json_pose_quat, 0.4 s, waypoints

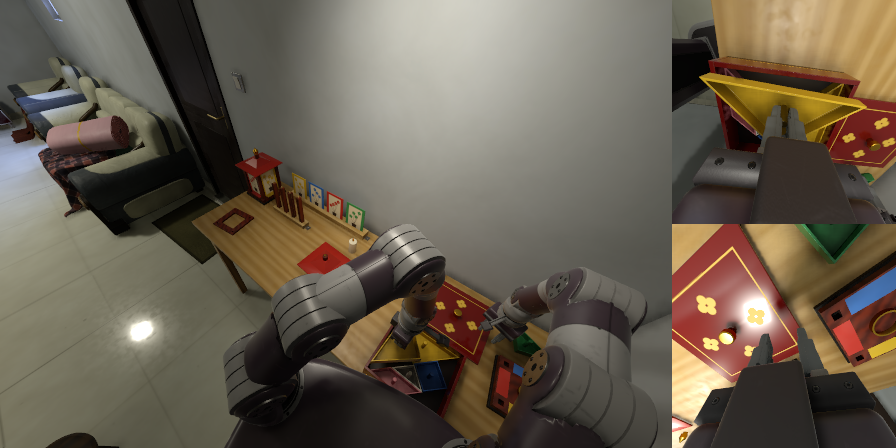R 479 -328 86, 0 0 -100, -61 -79 0, 37. L 329 -58 125, 0 0 -100, 94 -34 0, 11. Base. Camera 19 27 894, 65 27 -71, 38 -92 0
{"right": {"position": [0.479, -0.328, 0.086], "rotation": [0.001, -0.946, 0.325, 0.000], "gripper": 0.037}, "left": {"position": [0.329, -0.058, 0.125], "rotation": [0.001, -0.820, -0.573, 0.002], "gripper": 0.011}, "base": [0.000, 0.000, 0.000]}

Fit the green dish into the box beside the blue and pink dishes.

{"right": {"position": [0.479, -0.328, 0.087], "rotation": [0.001, -0.946, 0.325, -0.001]}, "left": {"gripper": 0.000}, "base": [0.000, -0.006, 0.027]}
